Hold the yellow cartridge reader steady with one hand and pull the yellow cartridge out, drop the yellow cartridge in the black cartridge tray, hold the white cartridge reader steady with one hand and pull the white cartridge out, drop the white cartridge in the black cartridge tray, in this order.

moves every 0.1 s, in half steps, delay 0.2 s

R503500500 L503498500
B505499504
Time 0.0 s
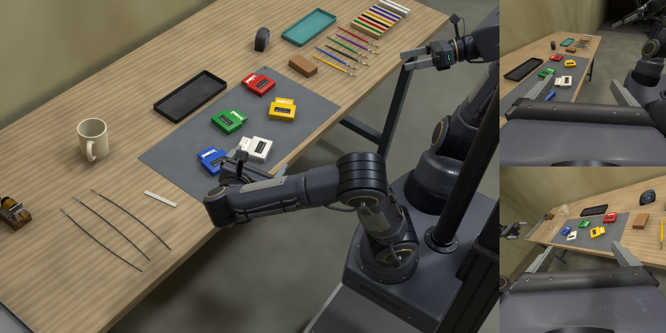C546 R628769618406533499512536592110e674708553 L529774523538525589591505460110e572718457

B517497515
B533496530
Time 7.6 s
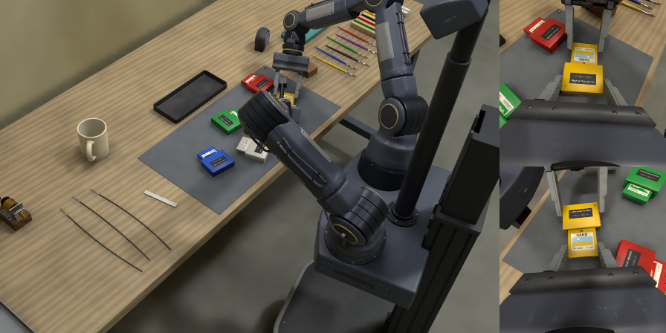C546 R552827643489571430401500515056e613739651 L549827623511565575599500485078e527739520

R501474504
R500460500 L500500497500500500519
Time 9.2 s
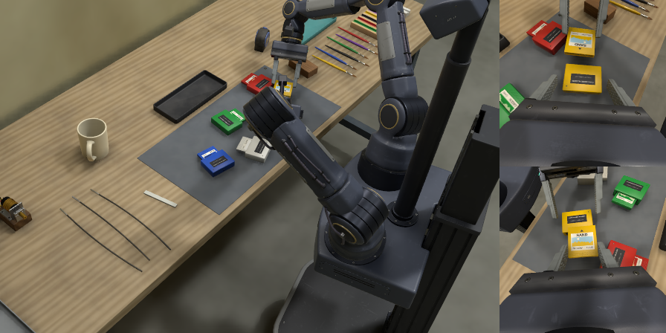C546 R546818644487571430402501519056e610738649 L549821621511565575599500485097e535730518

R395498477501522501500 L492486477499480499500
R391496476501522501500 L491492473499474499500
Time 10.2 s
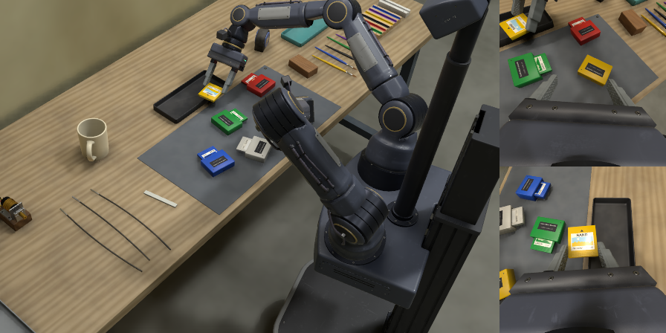C546 R490818634463571440415501553056e580753643 L544815608477567571595499531097e536727509

R441516489501512501500 L493496469497468500500
R466526493501508501500 L493496469499468499500
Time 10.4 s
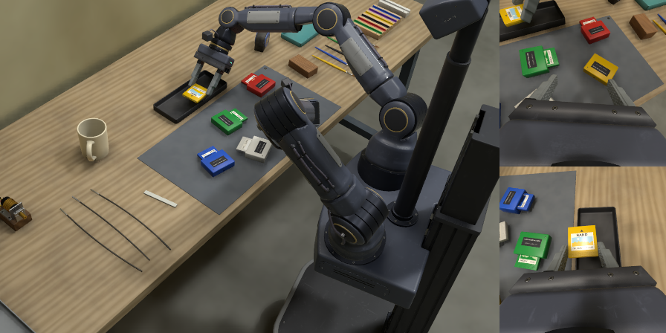C546 R480818632459571442419501559056e574756640 L542815605470567567591498542097e537726509

R487532498 L493496469499470499500
R499532499 L493496471497474500500
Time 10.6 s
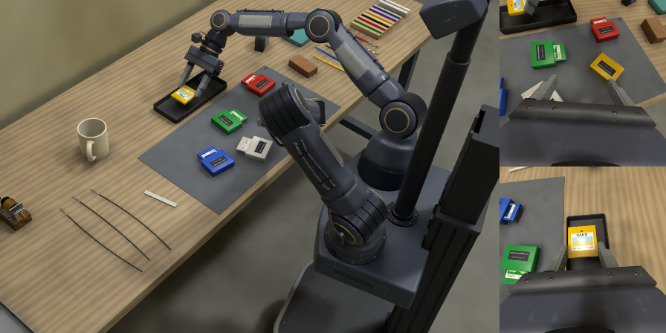C546 R474821631457571444421500561056e571760638 L541814602462568563585499553097e539724510

R501526499500500500500 L494496479499480501500
R501514499500500500514 L498498486500486500500
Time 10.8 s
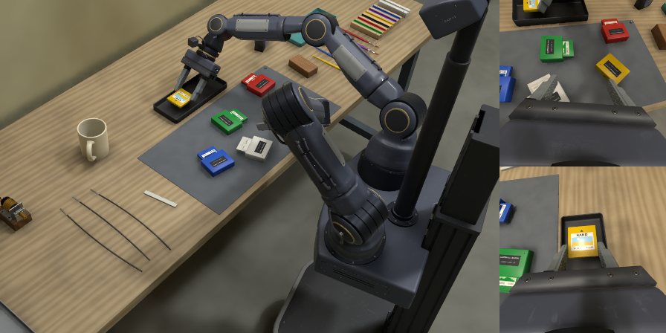C546 R473824631456571445422500562056e570761639 L540814598456569558579498561097e541723510

R501504499500500500508
R503502497
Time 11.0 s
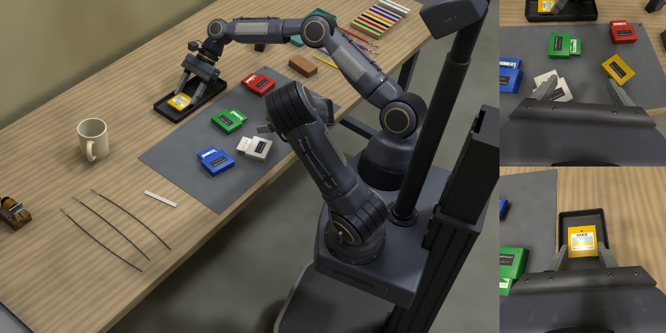C546 R473827631456571445422500562056e570762639 L540814597452569555574499567097e541723511

L501498499
R501498499
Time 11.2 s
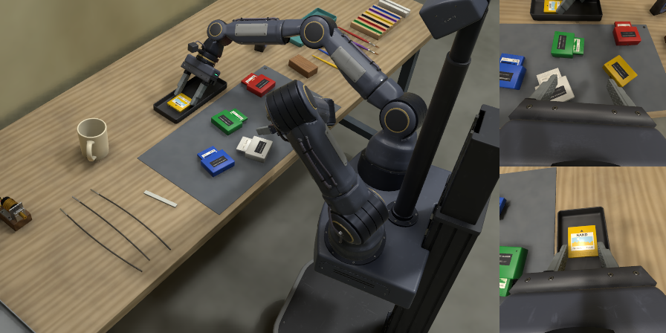C546 R473827631456571445422500562056e570763639 L540814596451569554573499568097e541723511

hold
hold
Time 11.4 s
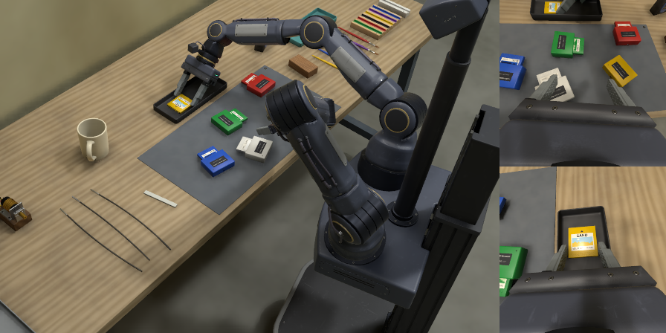C546 R473828631456571445422500562064e570763639 L540814596451569554573499568097e542723511

hold
hold
R501486499
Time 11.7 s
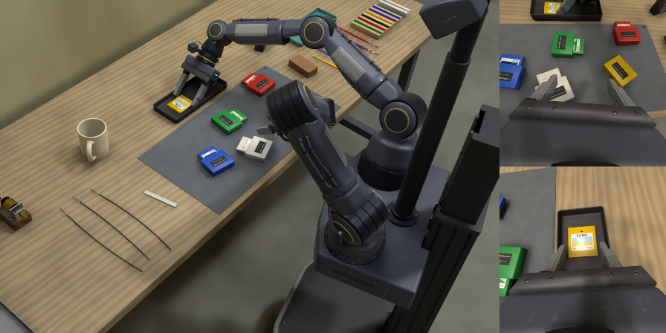C546 R473827631456571445422500562064e570763639 L540814596451569554573499568097e542723511

R501474499 L500498497500498500500
R503456497 L499498493500494500500
R504448496500498500500 L499500490501492501500
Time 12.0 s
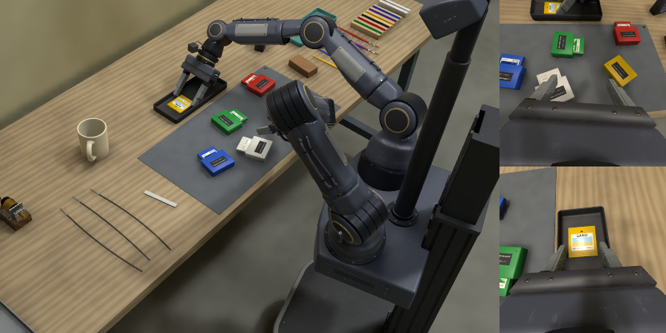C546 R473826631456571445422500562064e570762639 L540814596451569554573499568097e542723511

R509454492503492500500 L500500489500492503500
R515474484507484502513 L499500490499492501500
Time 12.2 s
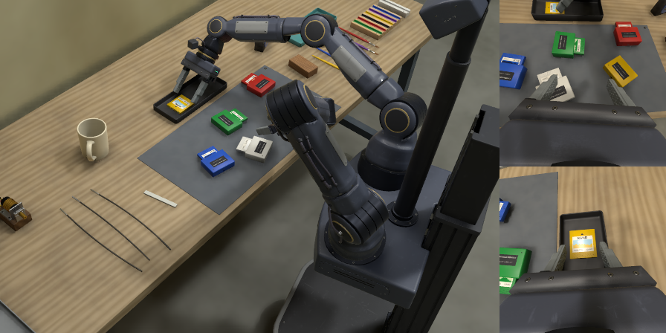C546 R473821631456571445422500562064e571759638 L539814595450569553572499570097e542723512

R524488476508474503500 L498500489500492500500
R530494467511468503500 L498500489501492501500
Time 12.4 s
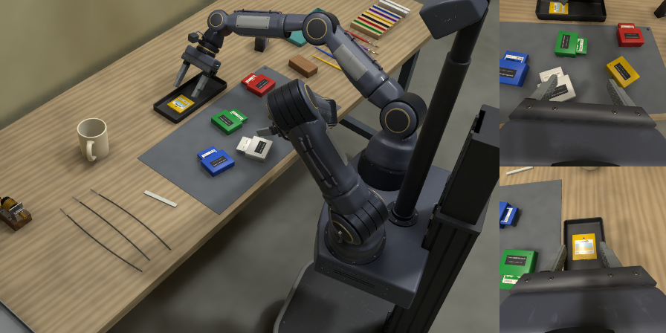C546 R474817630458572444420499559064e571757637 L539814594448568551570499572097e542723512

R533498465511464503500 L500498489501492501500
R534498466513464505500 L500498489500492500500
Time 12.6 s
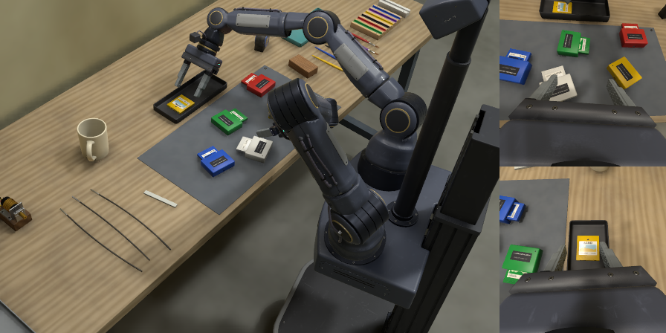C546 R477816628463573442414496551072e571756636 L539814593446568549567499574097e543723512

R534498466513464505500 L499500490500492500500
R534498466514464503500 L499500490500490500500
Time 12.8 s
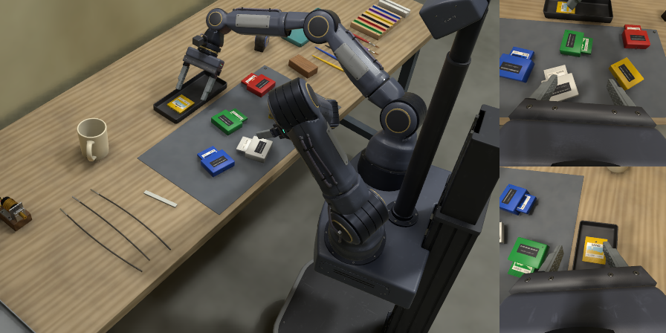C546 R480816624470575441408493538077e571755635 L539814592445568548565499576097e543722513

R534500466513464502500 L498500489500490503500
R532498467513464502500 L499498490500492503500
